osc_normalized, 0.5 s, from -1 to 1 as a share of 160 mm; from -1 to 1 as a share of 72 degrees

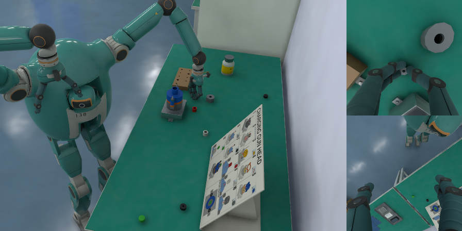R 322 -187 395, 0 0 -100, 0 100 0, 126, tips 0 -75 146, 12 74 147, -12 74 147. L 261 575 18, 0 -1 -100, 97 -25 0, 5, tips 0 13 145, 12 -5 145, -12 -14 147. Base. Camera 1214 -500 1067, -55 53 -64, 67 74 3

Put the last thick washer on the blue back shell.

[0.000, 0.000, 0.000, 0.000, 0.000, 0.000, -1.00, 0.000, 0.000, 0.000, 0.000, 0.000, 0.000, 0.000, 0.000, 0.000, -0.019, -0.056, 0.004, 0.000, 0.001, -0.161, 1.00, 0.000, 0.000, 0.000, 0.000, 0.000, 0.000, 0.000, 0.000, 0.000, 0.000, 0.000, 0.000]
